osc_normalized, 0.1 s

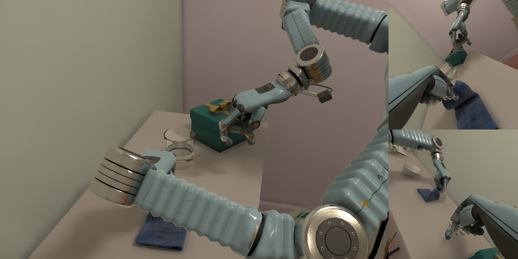R 420 151 122, 5 4 -100, 78 62 7, 15, tips 17 61 127, 16 115 127, 7 70 81, -9 63 72, -20 61 62. L 500 366 78, 3 -9 -100, -31 95 -9, 0, tips 18 -82 125, 17 -100 128, 6 -68 81, -10 -65 58, -22 -63 51. Camera 204 830 513, 40 -79 -46, -89 -45 0

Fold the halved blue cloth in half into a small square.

[0.000, 0.000, 0.000, 0.000, 0.000, 0.000, 0.76, 0.000, 0.000, 0.000, 0.000, 0.000, 0.000, 0.000, 0.000, 0.000, 0.000, 0.000, 0.000, 0.000, 0.000, 0.000, -0.006, 0.024, -0.006, -0.026, -0.008, 0.001, 1.00, 0.000, 0.000, 0.000, 0.000, 0.000, 0.000, 0.000, 0.000, 0.000, 0.000, 0.000, 0.000, 0.000, 0.000, 0.000]
